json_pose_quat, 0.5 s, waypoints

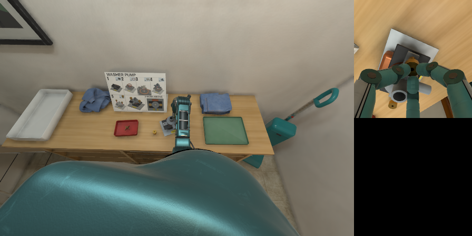R 514 208 121, -1 -1 -100, -77 -63 1, 11, tips 0 -13 153, 13 7 153, -12 7 153. Base. Camera 92 29 884, 46 21 -87, 41 -91 0
{"arm": {"position": [0.514, 0.208, 0.121], "rotation": [0.006, 0.904, -0.428, -0.001], "gripper": 0.011, "thumb": [0.000, -0.013, 0.153], "index": [0.013, 0.007, 0.153], "middle": [-0.012, 0.007, 0.153]}, "base": [0.000, 0.000, 0.000]}

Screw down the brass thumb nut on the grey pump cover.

{"arm": {"position": [0.515, 0.208, 0.124], "rotation": [0.003, 0.997, 0.077, -0.002], "thumb": [0.000, -0.014, 0.153], "middle": [-0.012, 0.007, 0.152]}}
